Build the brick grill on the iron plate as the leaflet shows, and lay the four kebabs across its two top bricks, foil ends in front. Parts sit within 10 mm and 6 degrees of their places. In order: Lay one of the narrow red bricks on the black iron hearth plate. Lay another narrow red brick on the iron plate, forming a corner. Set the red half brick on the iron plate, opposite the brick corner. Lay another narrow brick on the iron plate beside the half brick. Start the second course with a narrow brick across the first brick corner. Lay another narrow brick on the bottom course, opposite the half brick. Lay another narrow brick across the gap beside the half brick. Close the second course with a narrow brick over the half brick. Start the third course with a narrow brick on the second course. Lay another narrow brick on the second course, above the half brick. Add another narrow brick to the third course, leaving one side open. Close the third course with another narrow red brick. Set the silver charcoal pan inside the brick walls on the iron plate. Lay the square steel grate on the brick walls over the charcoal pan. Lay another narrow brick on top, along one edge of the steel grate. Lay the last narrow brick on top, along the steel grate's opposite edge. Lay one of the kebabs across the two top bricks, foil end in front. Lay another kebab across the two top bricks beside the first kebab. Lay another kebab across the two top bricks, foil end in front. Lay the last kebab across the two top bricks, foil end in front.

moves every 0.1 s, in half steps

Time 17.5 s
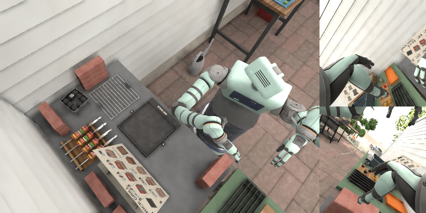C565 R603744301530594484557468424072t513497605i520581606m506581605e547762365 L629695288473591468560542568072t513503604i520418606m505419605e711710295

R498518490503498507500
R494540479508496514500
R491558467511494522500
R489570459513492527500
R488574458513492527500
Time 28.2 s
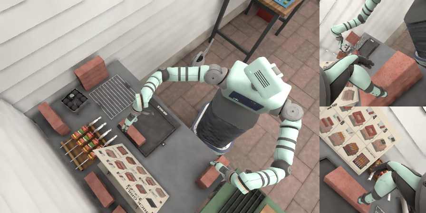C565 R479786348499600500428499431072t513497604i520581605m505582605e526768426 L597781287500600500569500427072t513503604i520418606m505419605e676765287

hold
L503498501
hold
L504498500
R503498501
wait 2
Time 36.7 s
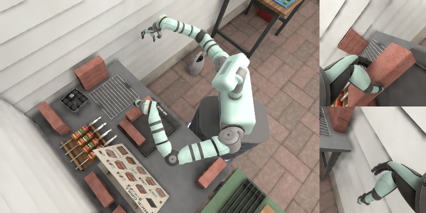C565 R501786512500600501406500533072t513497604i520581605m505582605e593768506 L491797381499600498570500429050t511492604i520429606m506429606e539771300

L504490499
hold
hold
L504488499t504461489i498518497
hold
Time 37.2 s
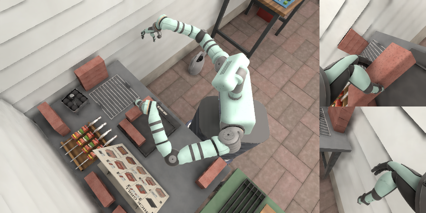C565 R501786512500600501406500533072t513497604i520581605m505582605e593768506 L491797382499600498570500428050t511492604i520429606m506429606e539771300

L506488498
hold
hold
hold
L504520499500498500500
L506550500
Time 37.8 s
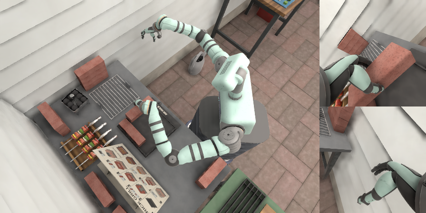C565 R501786512500600501406500533072t513497604i520581605m505582605e593768506 L491799382499600498570500429051t512492604i520429605m505429606e539772300

L506560498
L504552499502500499500t505461489
L502536499
L500518500
L499502498
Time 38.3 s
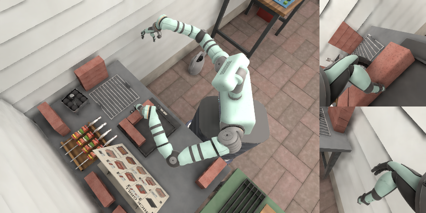C565 R501786512500600501406500533072t513497604i520581605m505582605e593768506 L491813382500600499570500429051t513492604i520429605m505429606e542781300

hold
hold
hold
L502498499t501479497i499509499m500511498
L502496499t500499500i500500501m500501500
L502494499t500501500i500499500m500499500
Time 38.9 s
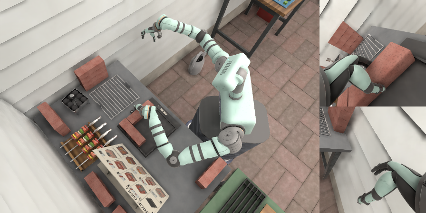C565 R501786512500600501406500533072t513497604i520581605m505582605e593768506 L491813382499600499570500429053t513494604i520428606m505428606e542781301

L502492499t500501500i500498500m500498500
L501490497t500501500i500498500m500498500
L503484497t500501500i500497500m500497500
L504464499t500508499i500492500m500492500
L502442495t500510500i500489500m500489500
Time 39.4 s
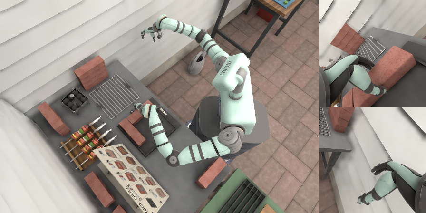C565 R501786512500600501406500533072t513497604i520581605m505582605e592768506 L491808382499600499570500429064t513499604i520422606m506423606e541779301

L500430477503496501500t500507500i500492500m500492500
L499428453506490500500i500498499m500497499
L496442424513484499500t500499500i500503499m500501499
L496460401515480501500
L496468390517478500500m500501500
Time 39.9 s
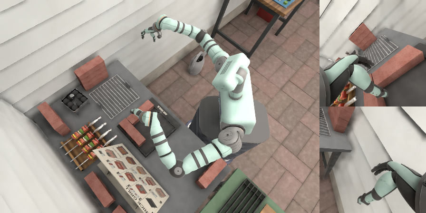C565 R501786512500600501406500533072t513497604i520581605m505582605e592768506 L490793364498600509579507439072t513504604i520419605m506418605e544772286

L496470390517478500500
L499468391517478500500
L501468390517476500500
L505468391517476500500
L508468392518476502500
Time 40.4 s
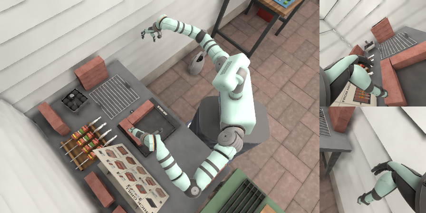C565 R501786512500600501406500533072t513497604i520581605m505582605e592768506 L490785334494597525590516461072t513503604i520419605m506418605e560768263

L510466393520476501500
L510466393519474499500e572476447
L514468392519474499500e574472454
L516468393520474501500e578462459
L521464393520472501500e582456464
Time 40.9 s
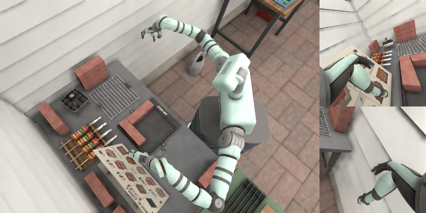C565 R501786512500600501406500533072t513497604i520581605m505582605e592768506 L493776305484590541597522488072t513503604i520419605m506418605e583758248

L526466396522472500500e577462472
L529464399522472500500e571484479
L531464402522472500500
L538462399522472500500
L544466397522470500500
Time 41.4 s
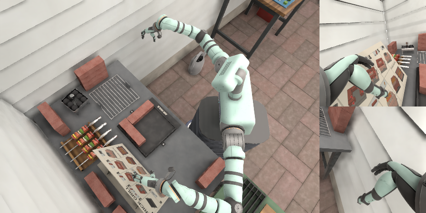C565 R501786512500600501406500533072t513497604i520581605m505582605e592769506 L501766278471580553596522518072t513503604i520419605m506418605e603759243

L545466399523468500500
L549464404523468500500
L555464408523470500500
L559468409523468500500
L564474411525466499500
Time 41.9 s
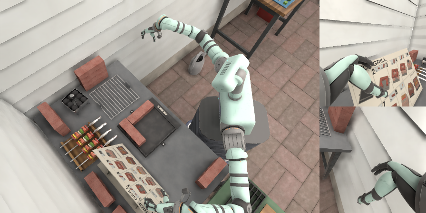C565 R501786512500600501406500533072t513497604i520581605m505582605e592769506 L515756252454567558585515550072t513503604i520419605m506418605e617768243

L569482413525466499500
L575496417525466499500
L576508424525468499500
L562512439522474500500
L544512459515482501500
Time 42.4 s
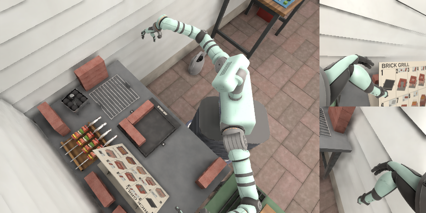C565 R501786512500600501406499533072t513497604i520581605m505582605e592769506 L532755233437554557568502573072t513503604i520419605m506418605e632774246

L524508480506490500500
L509502495
hold
L502498499
hold
Le516472498
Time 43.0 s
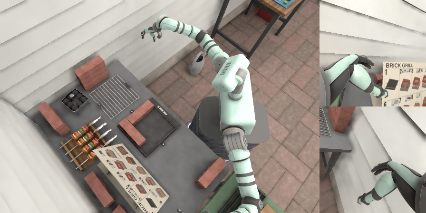C565 R501786512500600501406500533072t513497604i520581605m505582605e592769506 L534756231436553556566501575072t513503604i520419605m506418605e635775246

Le531448497
Le533438496
L503498501e530434499
Le529434502
Le520438503
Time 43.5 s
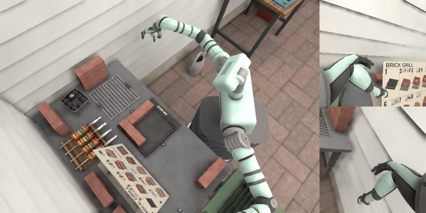C565 R501786512500600501406500533072t513497604i520581605m505582605e592769506 L534756231436553556566501575072t513503604i520419605m506418605e644759246

Le514454503
hold
hold
L495520487
L488542475
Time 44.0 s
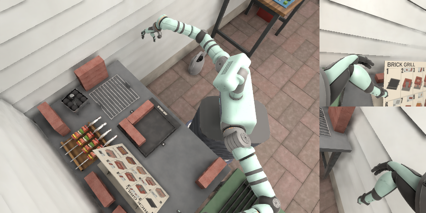C565 R501786512500600501406500533072t513497604i520581605m505582605e592769506 L533759229436553556566501575072t513503604i520419605m506418605e645754247

L483556468500502500500
L480562465
L479564463500502500500
L481564462499502498500
L479564463
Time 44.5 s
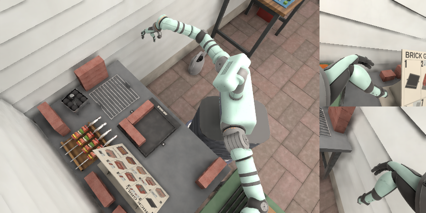C565 R501786512500600501406499533072t513497604i520581605m505582605e592769506 L527778219438553557568500574072t513503604i520419605m506418605e636765245

L474562467500502500500
L463556476500504500500
L449548483499504498500
L438536494499504498500
L431526503500506500500
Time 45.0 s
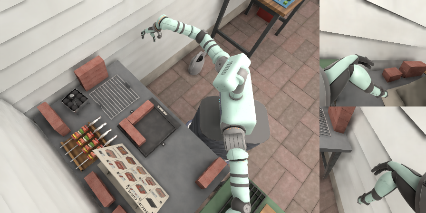C565 R501786512500600501406500533072t513497604i520581605m505582605e592769506 L513792215441553561571499570072t513503604i520419605m506418605e620774244

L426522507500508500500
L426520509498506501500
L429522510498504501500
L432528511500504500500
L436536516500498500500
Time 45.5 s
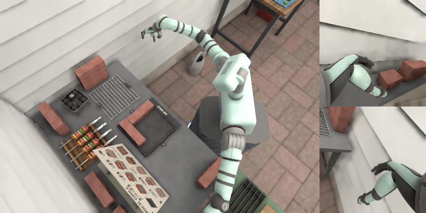C565 R501786512500600501406499533072t513497604i520581605m505582605e592768506 L492800217444552564575499566072t513503604i520419605m506418605e595778248

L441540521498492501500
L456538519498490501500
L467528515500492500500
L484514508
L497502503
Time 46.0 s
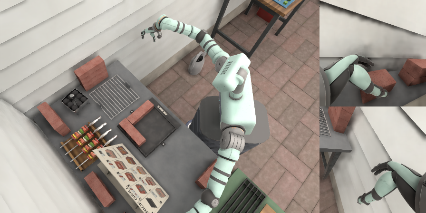C565 R501786512500600501406500533072t513497604i520581605m505582605e592768506 L482809221441553561571499570072t513503604i520419605m506418605e585783253

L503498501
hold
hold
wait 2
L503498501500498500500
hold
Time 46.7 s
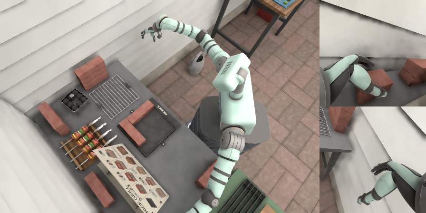C565 R501786512500600501406500533072t513497604i520581605m505582605e592768506 L482809221440553560571499571072t513503604i520419605m506418605e585783253

hold
hold
L501504502493498494500
L500514500486494486500
L502518499483494485500e503482490
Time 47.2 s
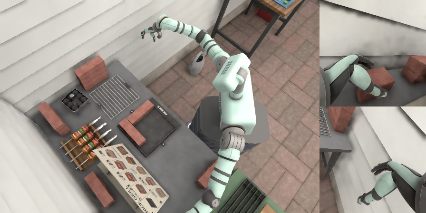C565 R501786512500600501406500533072t513497604i520581605m505582605e592768506 L482811220442559556569499572072t513503604i520419605m506418605e586782252

L502514499486494486500t500497500i500505500m500503500
L502512499489496489500t500491500i500511500m500509500
L502508499490496491500t499487500i500514500m500512500
L503504501t499488500i500513500m500512500
Lt500493500i500502500m500507500
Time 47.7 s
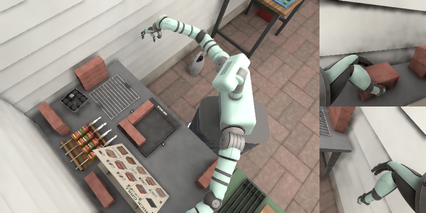C565 R501786512500600501406499533072t513497604i520581605m505582605e592769506 L482815220446569548566500575054t513495604i520429605m506429605e587778250

L504498500t501487499i499507500
Lt502472496i499514499m499510498
Lt502461491i498520497m499516496
hold
Lt503460489i498522496m500519495
hold
Li499523496
hold
R502492499 L503496501
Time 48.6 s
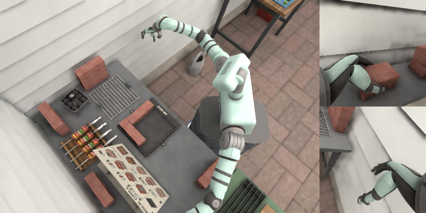C565 R501786512500600501406500533072t513497604i520581605m505582605e592769506 L482815220446569548566500575050t513493605i521430605m506429605e587778250

R502470499 L507484497502500499500
R503442501 L520470490504500499500
R505416502 L540462476510498498500
R507398502 L560460466515498499500
R504392500 L558448467514500503500
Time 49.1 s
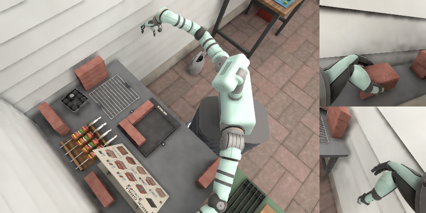C565 R501769512500600501406499533072t513497604i520581605m505582605e589760506 L490810215447567552565494575050t511493604i521430605m506429605e593774247

R503398501 L546434474509502507500
R503420503 L522416489500506511500
R503444503 L502400506493510516500t507461489i497522496
R501472504 L494394513490510519500
R503492503 L494396513488510520500
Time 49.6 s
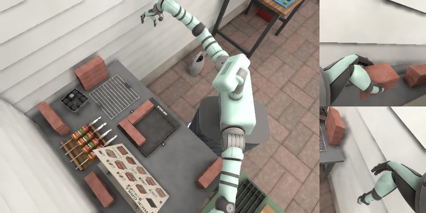C565 R501750512500600501406500533072t513497604i520581605m505582605e583750503 L494788213443561555570502571051t512493605i520430605m506429605e599768244

L492394512488510520500
L492396514490510519500
L492398518491510521500
L489402526489510521500e487476501
L485406540488512520500
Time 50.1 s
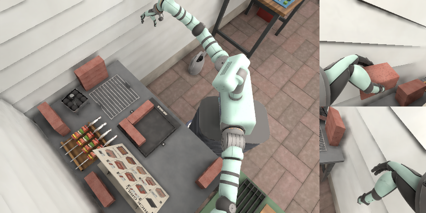C565 R501750512500600501406500533072t513497604i520581605m505582605e583750503 L491761217437556554575523563051t512493605i519430605m506430605e597761244

L482414554489514515500
L478426571492514507500
L474438587496516500500
L473450596497516497500
L473462603497516497500
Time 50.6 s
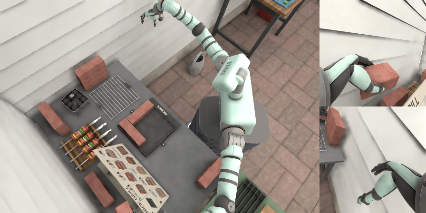C565 R501750512500600501406500533072t513497604i520581605m505582605e583750503 L483743237443557559581530550051t513493605i519430605m506430605e592753245

L477472606497516497500
L481478606496516495500
L490482607496516495500
L497486608497516497500
L506496609497516497500e485490506
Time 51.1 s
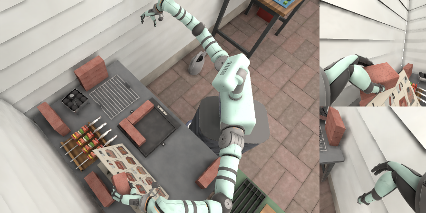C565 R501750512500600501406500533072t513497604i520581605m505582605e583750503 L478739267455561564589529536051t513493605i519430605m506430605e587747247

L514502608497516497500e493486505
L524506606497514497500e497488503
R503498501 L530514604496514495500
L536518600496514495500
L544520597499514496500
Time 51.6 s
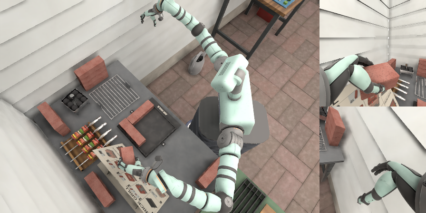C565 R500750512500600501406500533072t513497604i520581605m505582605e582750503 L483743296466566567594526522051t513493605i519430605m506430605e588743248

L546522598499516496500
L545524599497516497500
L542524597497514497500
L542524597496514495500
L542524597496514495500
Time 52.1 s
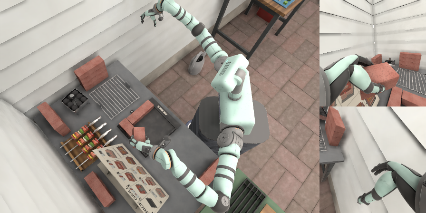C565 R501750512500600501406500533072t513497604i520581605m505582605e582750503 L494751323477569568597523509051t513493605i519430605m506430605e583745249

L540520592499514496500
L534514572499512498500
L526508550499508498500
L514502525
hold
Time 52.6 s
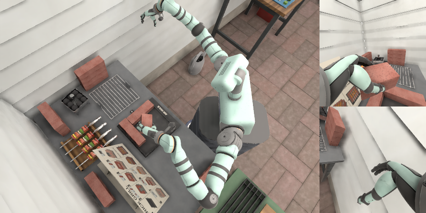C565 R501750512500600501406500533072t513497604i520581605m505582605e582750503 L502756341485571569598521500051t513493605i519430605m506430605e574751252

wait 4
R504496500
hold
R504496500 L504494499
hold
hold
hold
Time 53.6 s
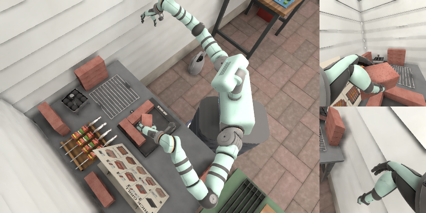C565 R501750512500600501406500533072t513497604i520581605m505582605e583750503 L502756341485571569598521500051t513493605i519430605m506430605e574751252

B500497504
B499492512
B498487522
B497482530
B496477538
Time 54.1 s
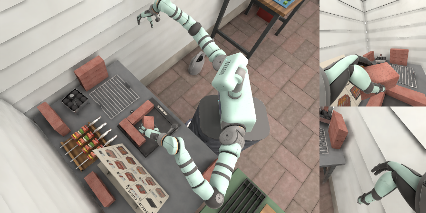C565 R494750508500600501404500527072t513497604i520581605m505582605e576750505 L505756337481571568598521506051t513493605i519430605m506430605e583751254

B496472546
B496467553
B496463560
B495460565
B495458570
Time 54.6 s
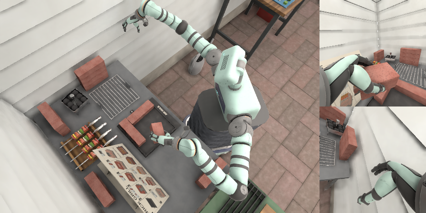C565 R472750493499600501400499506072t513497604i520581605m505582605e553750506 L519756328466571562594521527051t513493605i519430605m506430605e613751262

B495455574
B496452577
B496451579
B495451580
B495451580
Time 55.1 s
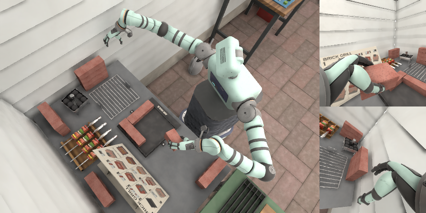C565 R447751464500600501403500476072t513497604i520581605m505582605e521750500 L541756320450571550582521553050t513493605i519430605m506430605e650751285

B495452579
B495453577
B495455574
B496457570
B496460565
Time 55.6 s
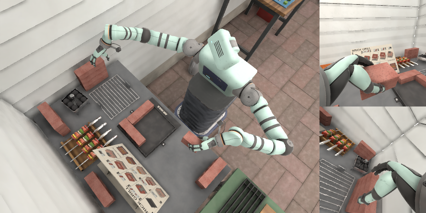C565 R433750429499600500414500449072t513497604i520581605m505582605e493750485 L564756318438571533563521575050t513493605i519430605m506430605e678751316

B496463560
B496467554
B496472546
B497477538
B497481531
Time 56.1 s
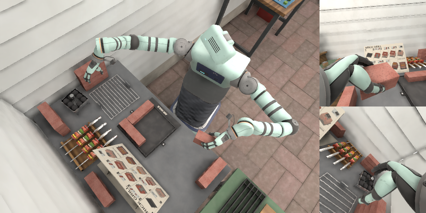C565 R429750405499600500425500434072t513497604i520581605m505582605e477750470 L579756322432571520548521585050t513493605i519430605m506430605e692751341

B497486523
B498492514
hold
hold
R504496500
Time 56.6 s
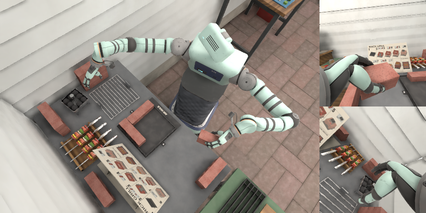C565 R429750398499600500428500430072t513497604i520581605m505582605e473750466 L583756322431571517543521588050t513493605i519430605m506430605e694751348

hold
hold
hold
hold
L503498503
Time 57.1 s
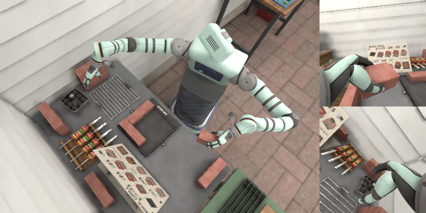C565 R429750398499600500428500430072t513497604i520581605m505582605e473750466 L583756322432571517543521588050t513493605i519430605m506430605e694751347

L488510513502504499500
L471528526504506499500
L456544536506510498500
L445554545507512497500
L440558551507512497500
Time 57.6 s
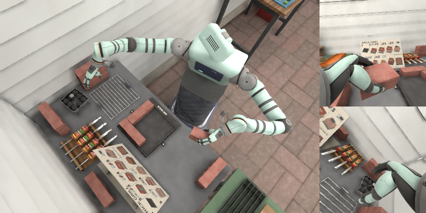C565 R429750398499600500428500430072t513497604i520581605m505582605e473750466 L572766330434571525550516585050t513493605i519430605m506430605e685760342

L440556551507514497500
L442558550508514499500
L442558550508514499500
L440558551507514497500
L440558551507512497500
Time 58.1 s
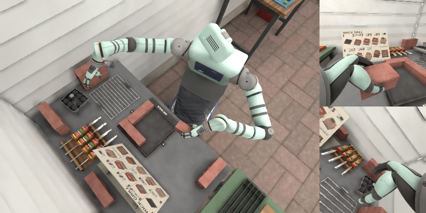C565 R429750398499600500428500430072t513497604i520581605m505582605e473750466 L555784344440571538561509579050t513493605i519430605m506430605e668775338

L440558551507512497500
L440558549507514497500
L442558548507514497500
L445556547507512497500
L456542536506508498500
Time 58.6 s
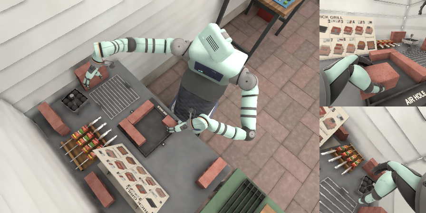C565 R429750398499600500428500430072t513497604i520581605m505582605e473750466 L537801358448569550571501571050t513493605i519430605m506430605e649787341

L473526523504506500500
L490512513
Lt503460489i500522496m498518495
L504494499500500500500
L502494499
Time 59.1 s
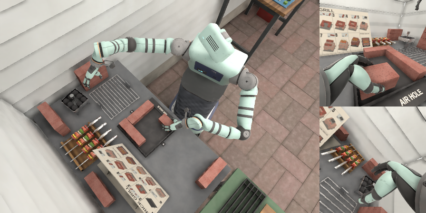C565 R429750398499600500428500430072t513497604i520581605m505582605e473750466 L533805362450568553572499569050t512493605i520430605m504430605e645790342

L502498499
L501518497499498503500
L501536497
L504534499
L506522500
